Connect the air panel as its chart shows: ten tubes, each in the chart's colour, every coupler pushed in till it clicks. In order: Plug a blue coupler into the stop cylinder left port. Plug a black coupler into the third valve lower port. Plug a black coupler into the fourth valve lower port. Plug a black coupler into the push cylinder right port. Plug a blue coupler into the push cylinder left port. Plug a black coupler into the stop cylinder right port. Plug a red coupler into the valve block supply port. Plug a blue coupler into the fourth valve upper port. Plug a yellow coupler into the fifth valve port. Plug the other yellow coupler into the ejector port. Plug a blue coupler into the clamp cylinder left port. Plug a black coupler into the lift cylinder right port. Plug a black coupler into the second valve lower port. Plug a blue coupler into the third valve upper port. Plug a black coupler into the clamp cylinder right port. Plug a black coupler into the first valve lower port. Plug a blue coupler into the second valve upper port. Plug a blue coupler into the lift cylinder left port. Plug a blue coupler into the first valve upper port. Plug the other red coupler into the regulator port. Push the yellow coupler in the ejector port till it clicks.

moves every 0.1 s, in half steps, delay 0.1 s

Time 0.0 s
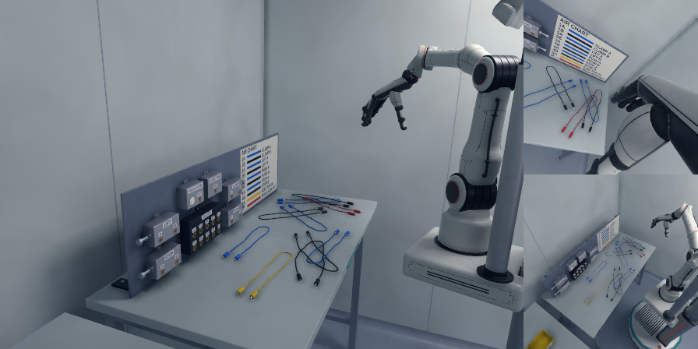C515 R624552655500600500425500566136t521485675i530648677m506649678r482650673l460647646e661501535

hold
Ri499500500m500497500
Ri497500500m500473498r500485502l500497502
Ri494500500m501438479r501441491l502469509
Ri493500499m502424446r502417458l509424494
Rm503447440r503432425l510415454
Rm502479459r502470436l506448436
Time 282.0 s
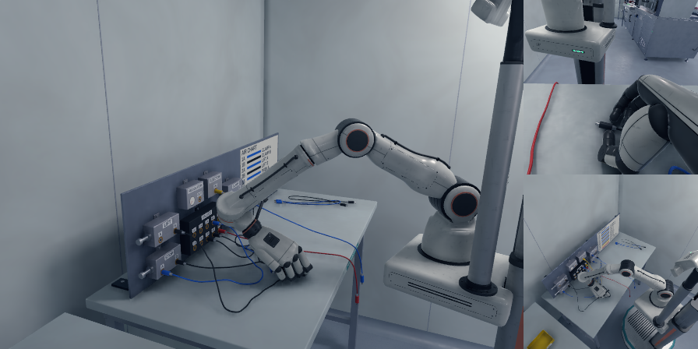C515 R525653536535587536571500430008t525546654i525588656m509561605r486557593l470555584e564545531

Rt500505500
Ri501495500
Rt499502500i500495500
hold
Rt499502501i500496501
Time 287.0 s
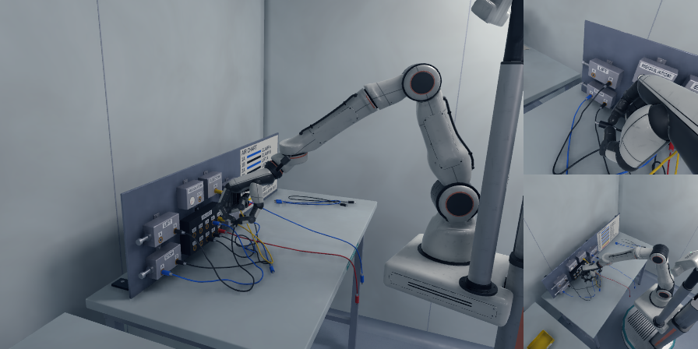C515 R477613534477590463404487526000t525553654i526579656m509564588r486561579l469560572e610506536

R478504510504558503500
R480506511504558503500
R480506513503558505500
R481510515503560505500
R483512517504560503500
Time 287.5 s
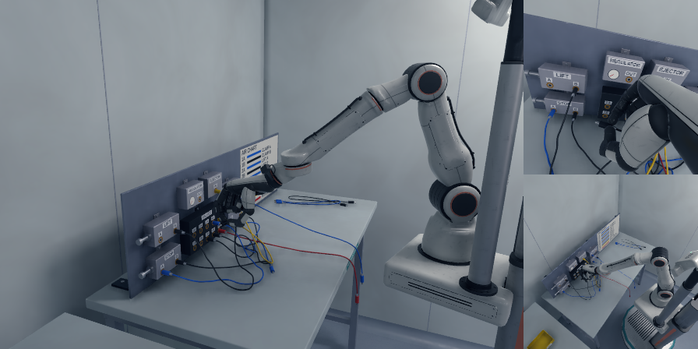C515 R469614539458589482433484573000t525553654i526579656m509564588r486561579l469560572e607507530

R487518518502558502500
R491522519502558502500
R493526519502558502500
R495530517502558502500
R495534517502558502500
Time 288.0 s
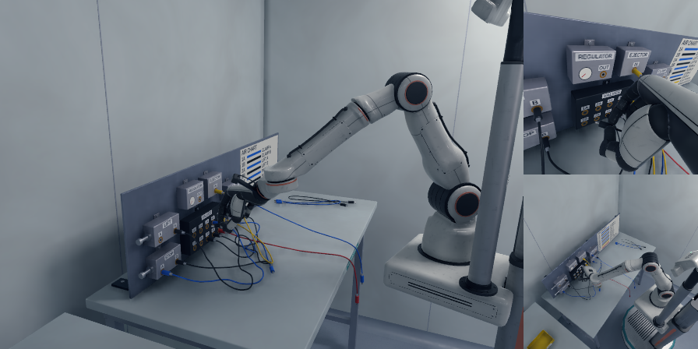C515 R466621546453588506482484597000t525553654i526579656m509564588r486561579l469560572e592515523

R495538517504556503500
R497540518503554505500
R497538516503548505500
R500536512501542504500
R498536510502532502500
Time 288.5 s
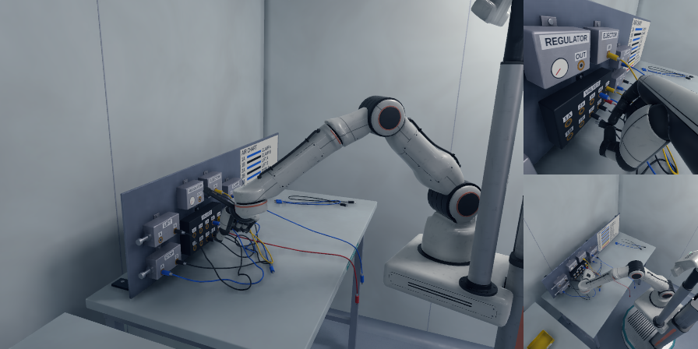C515 R465631552457586529530483594000t525553654i526579656m509564588r486561579l469560572e575531517

R490542510502522502500
R484544511502514502500
R482538513
R486524510
hold
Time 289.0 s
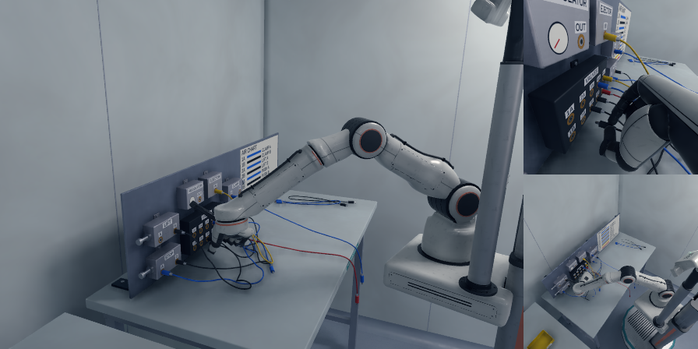C515 R460641555461585535541482590000t525553654i526579656m509564588r486561579l469560572e565544517

R500498500t502516492i503486493
R502498498t502514493i503488494
Rt501510495i502492496m500500499r499501499l500500499
Rt501507496i500493497
R502496500m501500500
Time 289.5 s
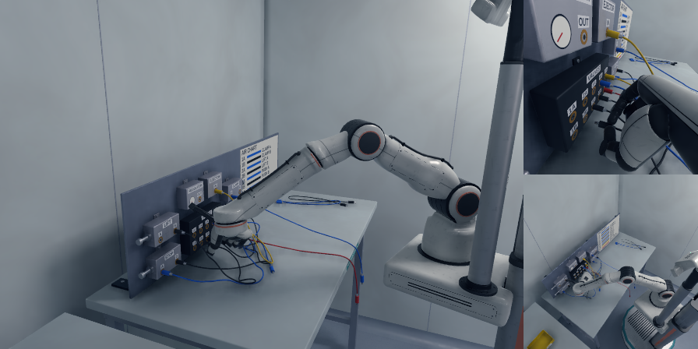C515 R460642555460585535541483590000t525553654i527580657m509564588r485562578l468560571e565544517

R495496505498506500500m500500501r500500501l501500501
R486498508498512498500
R482502509499512496500t501509495
R482502509498512498500t501511495i502491495
R488498508t501512494i502489494
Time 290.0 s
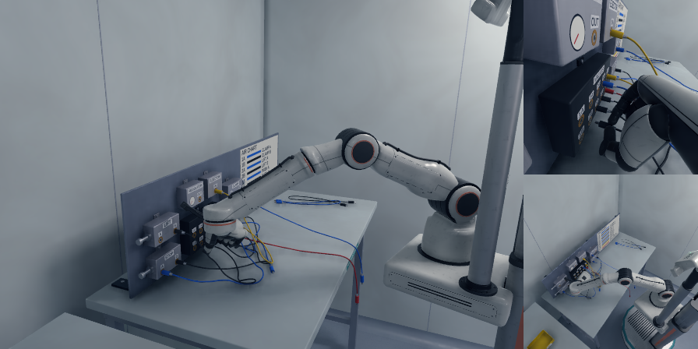C515 R457642557466586537548483586000t525553654i526580657m509564589r486562579l468560572e561552517

R495498503500502500500t501514493i502487493
R498496502i502488494
R498498502t501509495i502492496m500500499r500500499l500500499
R499496504t501508496i501494497
R500494502m501500500l501500500
